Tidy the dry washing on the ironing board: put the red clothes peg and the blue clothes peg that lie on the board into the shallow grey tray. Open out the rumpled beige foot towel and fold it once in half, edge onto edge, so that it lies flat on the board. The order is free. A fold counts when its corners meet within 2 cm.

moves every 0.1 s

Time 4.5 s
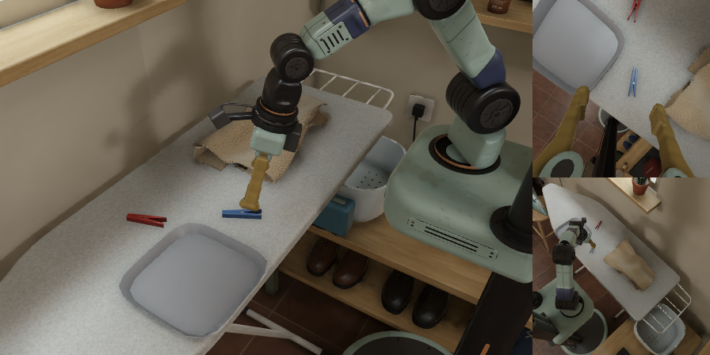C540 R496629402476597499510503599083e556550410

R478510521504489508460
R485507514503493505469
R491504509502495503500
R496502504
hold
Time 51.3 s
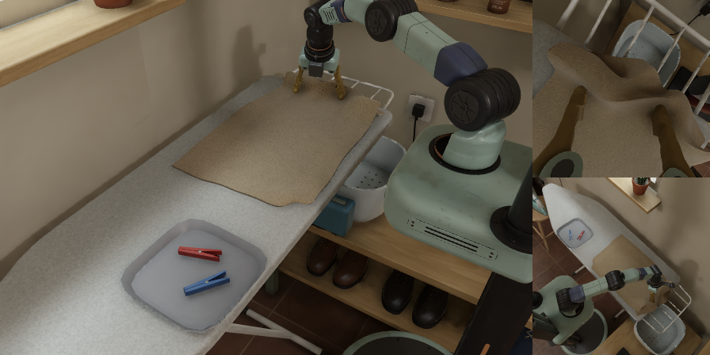C540 R534650517508595529596500473099e557580459

R515500525508500498500
R512500521507500498500
R509500515506500498500
hold
R501500502
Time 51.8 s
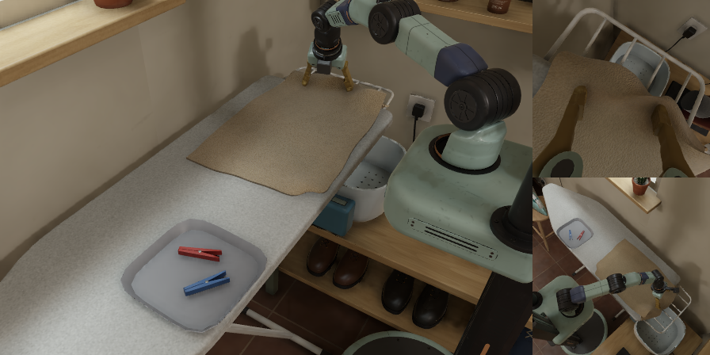C540 R540650526511592539596500473099e559582461

hold
R500500501
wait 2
R499479497
R497460492
R492461481498501501500
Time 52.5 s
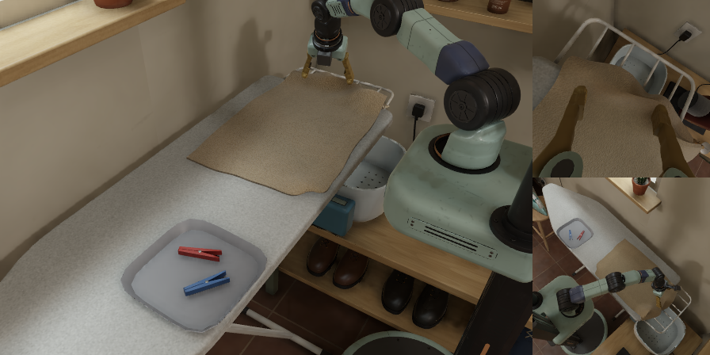C540 R539641525511591539596500473099e559576459

R485475470496502502500
R478489460494503503500
R475498453493503503500
R473501450493503503500
R473501449493504503500
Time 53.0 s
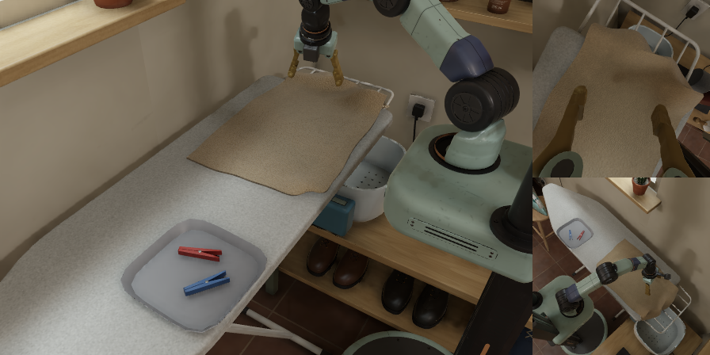C540 R530635507508594532595502469099e556564450

R473501449493504503500
R473501449492504503500
R473501450492504503500
R473501450492504503500
R473501449492503503500
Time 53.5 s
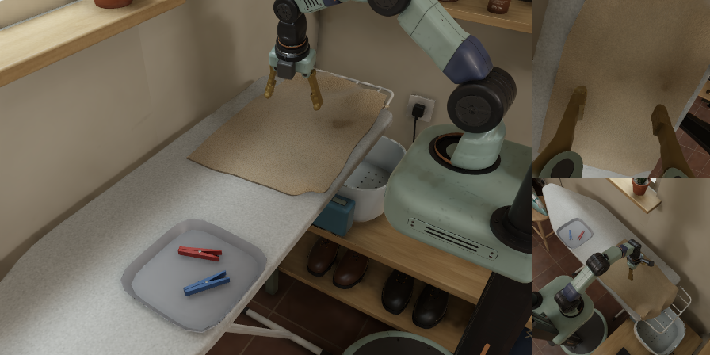C540 R515635478505598519592503461099e551561440

R474501449492503503500
R473501449492504503500
R473501450492504503500
R475501454492504503500
R478501459493503502500
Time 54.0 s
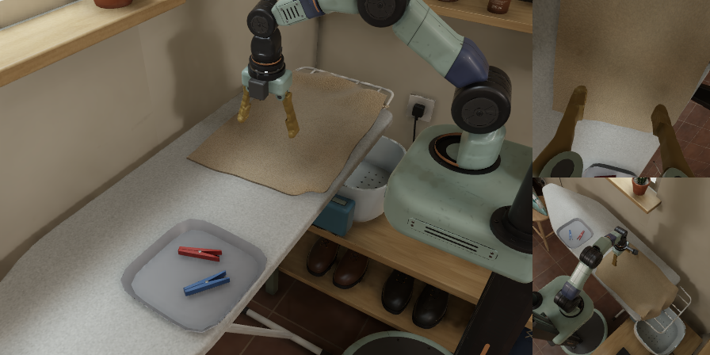C540 R502635455502600508590502456099e546562431

R482501466494502502500
R486501473495502502500
R491501482
R494500489498501501500
R497500495
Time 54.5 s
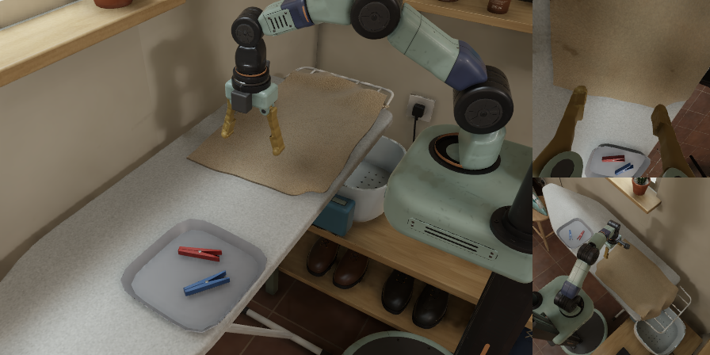C540 R495635440500600501588501452099e543564427

R499500498499500500500
R500500500
hold
R500504500
R501521499500499500500
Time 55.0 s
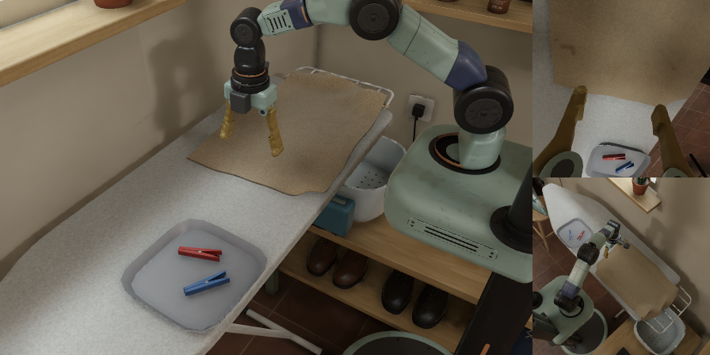C540 R494636440500600500588500452099e543564427

R501539498
R501541498500499500500
R499532497
R492517490
R485505482500501501500
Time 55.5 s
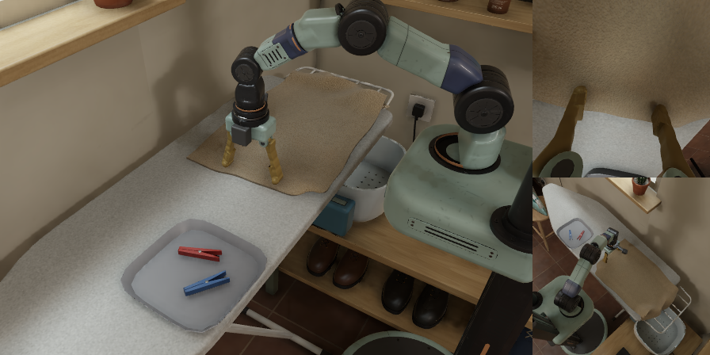C540 R494652438500600500588500453100e539571427

R479503476499502501500
R477503474498502501500
R477503473495502503500
R478502473492503505500
R478502472489503507500
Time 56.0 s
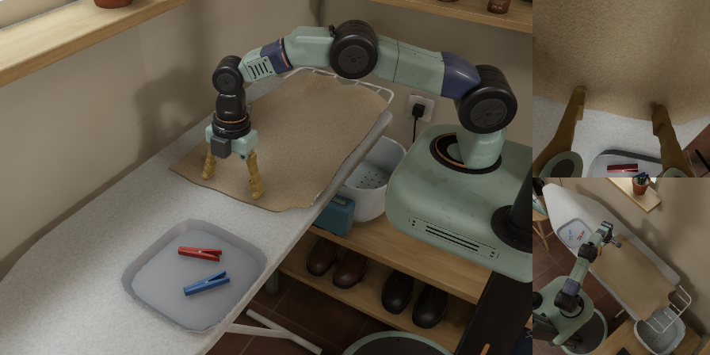C540 R485652427497600496587500451100e535579422

R478501473487502508500
R481501477488501507500
R485501483491501506500
R491502490
R495502495
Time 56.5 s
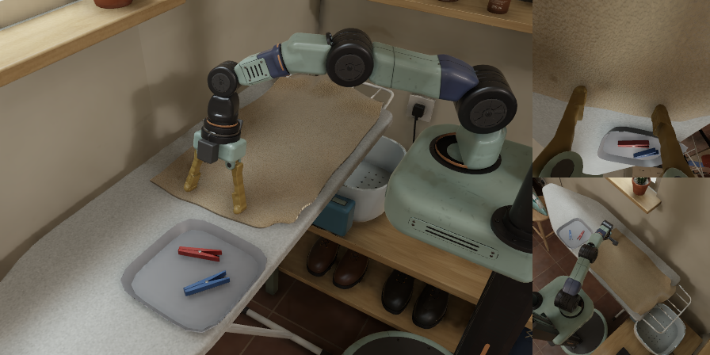C540 R477651416487597479585500448100e534581422

R497502497
hold
hold
R500482499
R503462502501499500500
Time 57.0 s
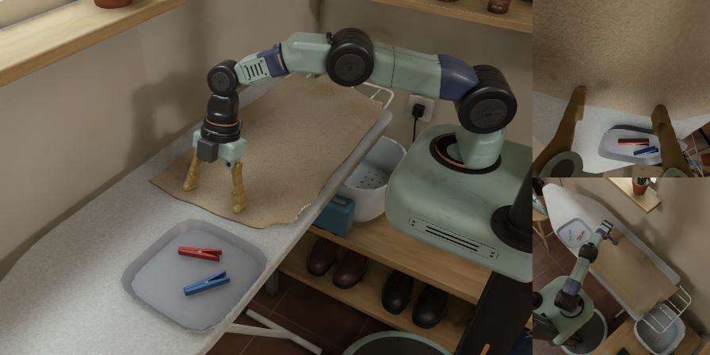C540 R477649416486597478585500448099e534580422

R512454509508495498500
R521458515515491496500
R523463517518488494500
R521469516518488493500
R517476514515490493500
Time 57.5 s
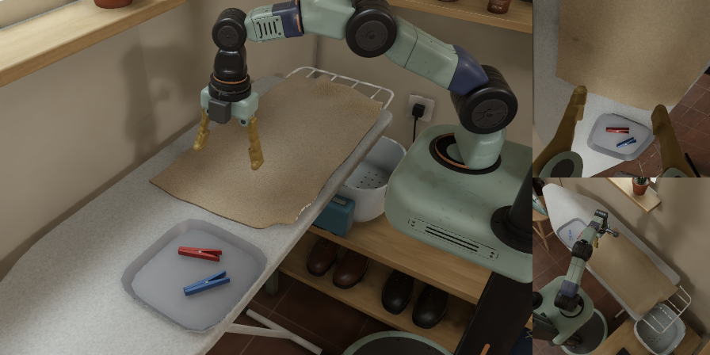C540 R486628422494600500593505462099e540567419

R514481511512492494500
R511487508508495496500
R507492505505497497500
R503496503
hold
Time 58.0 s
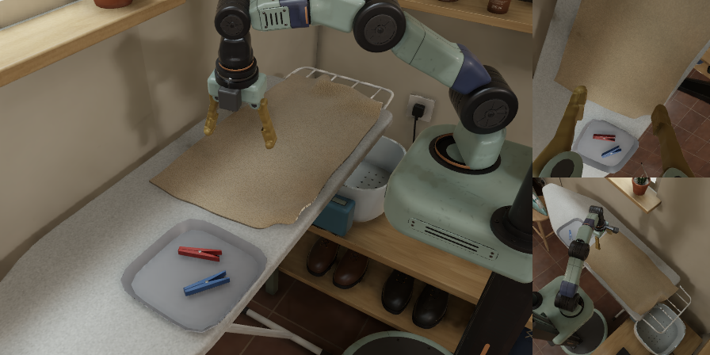C540 R490622426500599513596504471099e541564417

hold
R501500500
hold
hold
R501506492499486498467
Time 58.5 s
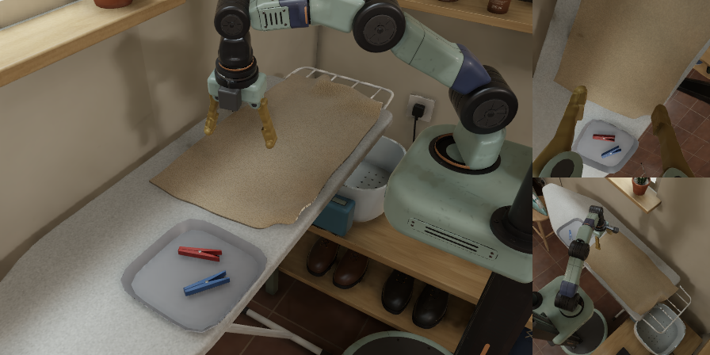C540 R490622426500599513596504471099e541564417

R502513485498472496500
R503516481497466496500
R503515481497466496500
R503514482497466497500
R503515482497466497500
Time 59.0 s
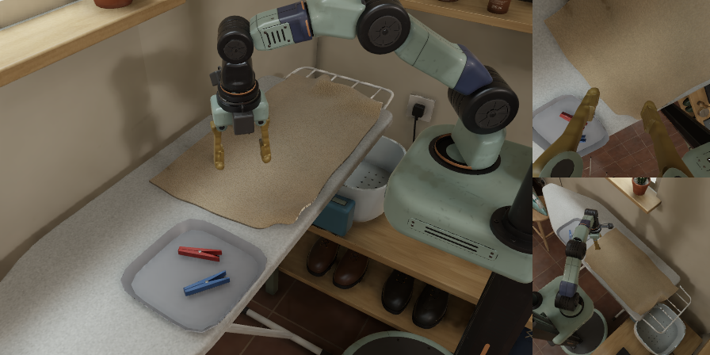C540 R492629417501600510596497528066e542563414

R503515482496466497500
R503515482496467497500
R502513484497470498500
R502511486498473499500
R502509489498478499500
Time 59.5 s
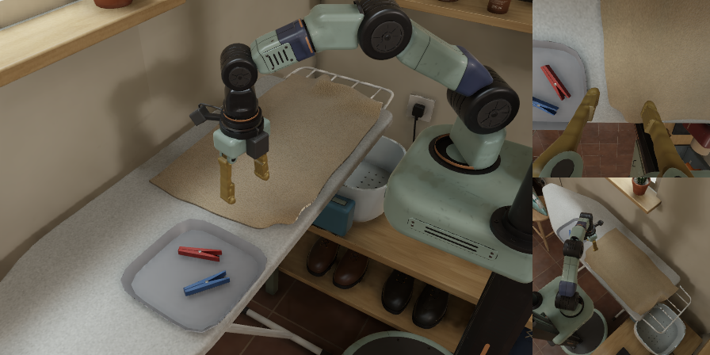C540 R493637408501600505565495576066e541564411

R502507491498483499500
R501505494498489499500
R500503497499493500500
R500501499
hold
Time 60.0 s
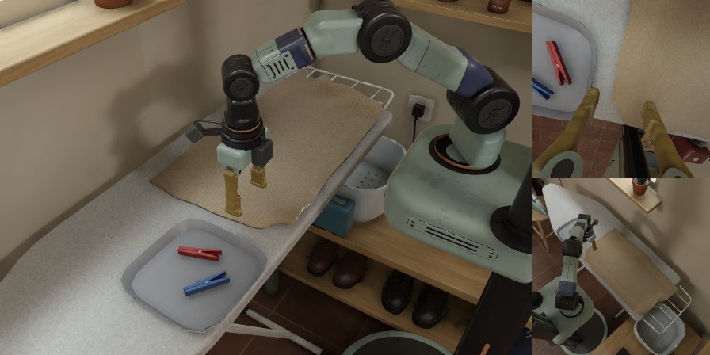C540 R494639405501600503549497587066e541565410

hold
R500500500
R500502500
R500510500
R501518501
R501521501
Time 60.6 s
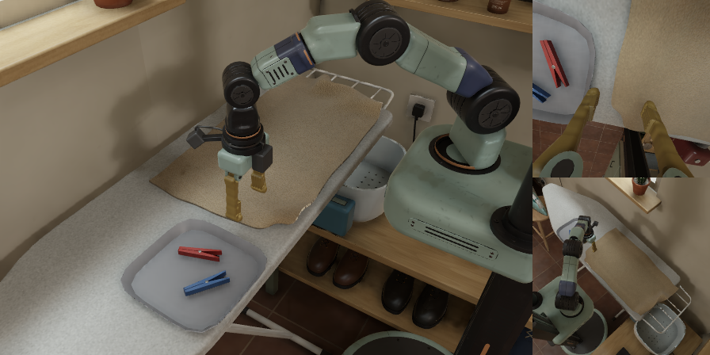C540 R494643405501600503549497587066e540566410

R501520501
R500519501
R500516501
R500509500
hold
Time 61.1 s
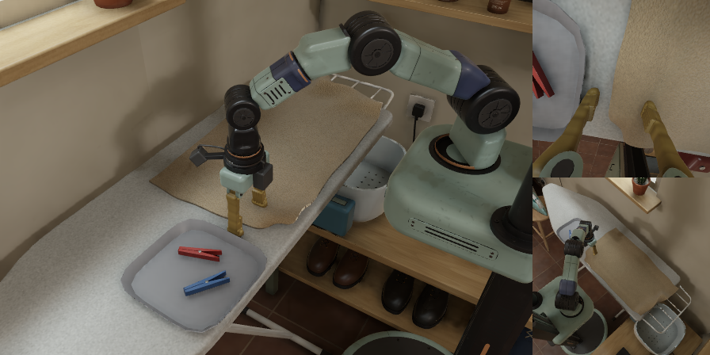C540 R494651406501600504549496587067e538570409

R500503500
hold
R500502500499500500460
R501502502499500500460
R502502503499500500460
R502502504
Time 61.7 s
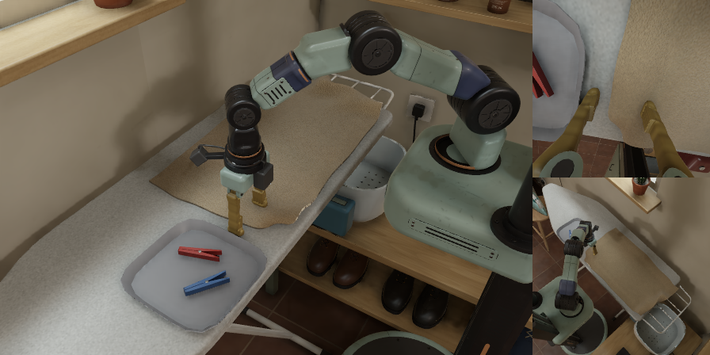C540 R494651406501600504549496587066e538569410

R503502505
R502502504499500500460
R501503502499500500490
R501504503500501500490
R502504505500501500490
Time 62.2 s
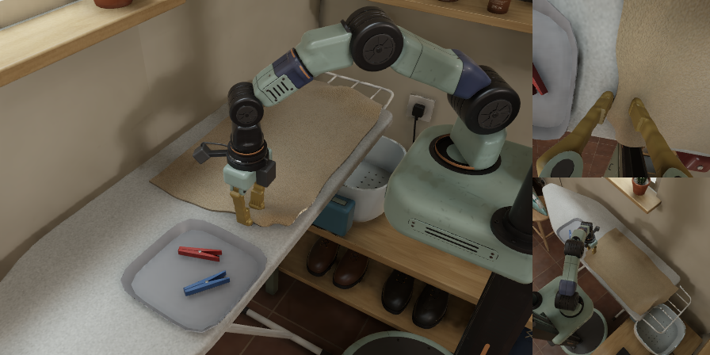C540 R495651407501600504549496587025e539568411

R502504505499500500490
R502504504499500500490
R501504502500500500490
R501504501500500499490
R502505501500500499490
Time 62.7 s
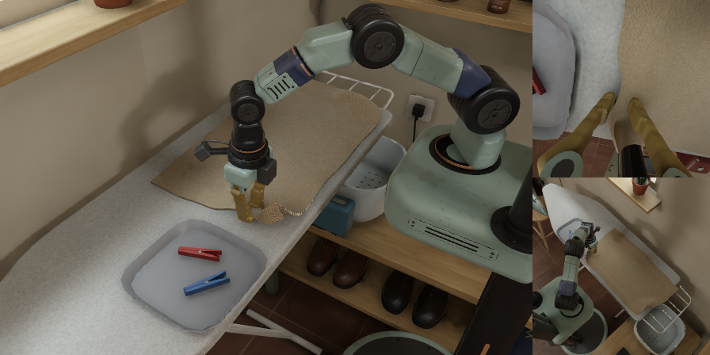C540 R495651408501600503549497587021e539568411

R502504501500500499490
R502504501500500499491
R502505501500501499491
R502505501500501500491
hold
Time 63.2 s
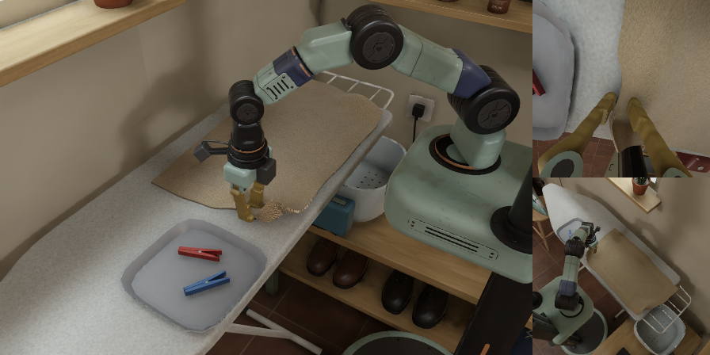C540 R495651409501600504550497587018e539568411

hold
R501494501
R501484501
R501478501500500499494
R500475501
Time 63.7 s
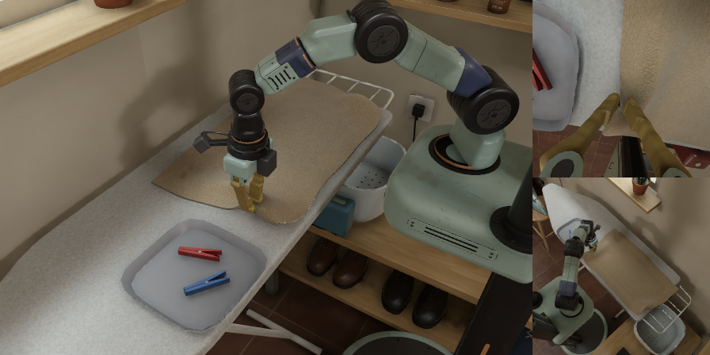C540 R495645409501600503550496587009e541565411

R500476501
R499479501
R499486500500500500491
R500494500
hold
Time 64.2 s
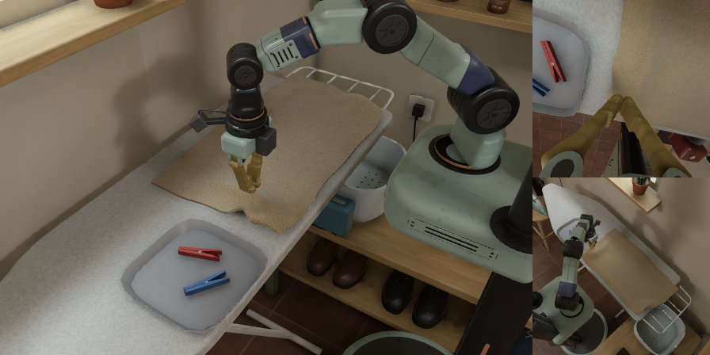C540 R495637409501600503549497587000e543562411

hold
R518510492498488500500
R535519484497478501500
R533523486498481501500
R519524492499489500500
